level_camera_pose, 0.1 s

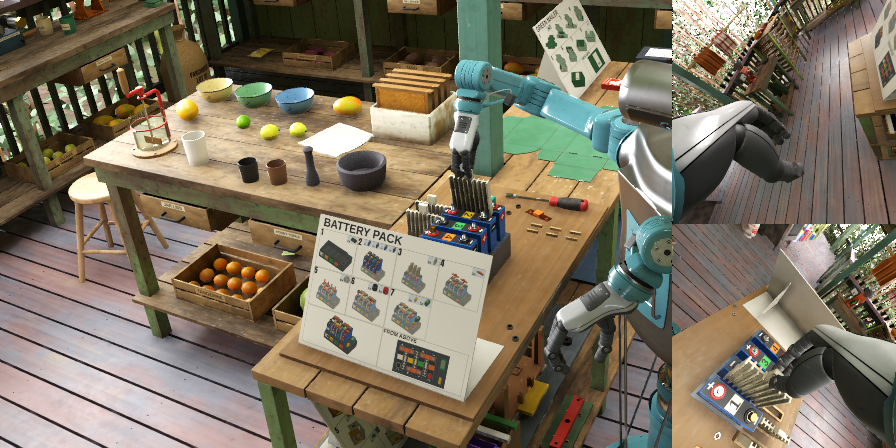R 199 896 1675, 4 99 14, -52 15 -84, 4, tips 16 34 124, 22 54 126, 4 54 125. L 269 841 935, 0 100 0, 99 0 12, 43, tips 15 -18 125, 21 -76 126, 5 -76 126. Base. Camera 2036, -6 51 86, 99 12 0
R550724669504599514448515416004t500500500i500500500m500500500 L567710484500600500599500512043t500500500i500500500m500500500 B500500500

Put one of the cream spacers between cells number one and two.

R551725671501600509448508415000t502520493i498484493m501493497
